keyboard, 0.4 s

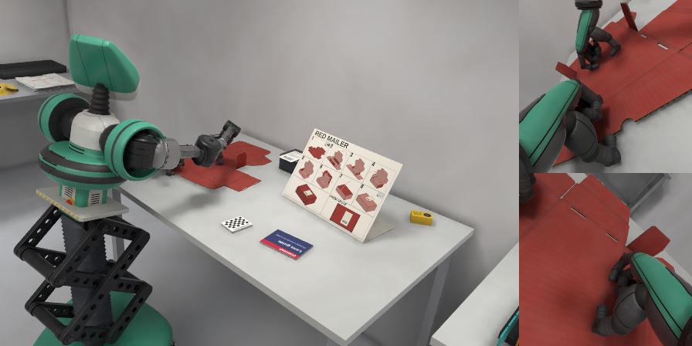R -158 861 1941, 3 100 -2, -72 3 69, 25, tips 15 19 106, 17 74 105, 6 44 73, -10 41 65, -21 39 59. L -299 853 1821, 15 97 18, -61 23 -76, 13, tips 16 -15 107, 20 -42 63, 6 -44 74, -10 -40 66, -21 -39 60. Base. Camera 858, 3 42 91, 100 -6 0

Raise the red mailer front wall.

R> f1 s1 z3 L> d3 r8 w5 x13
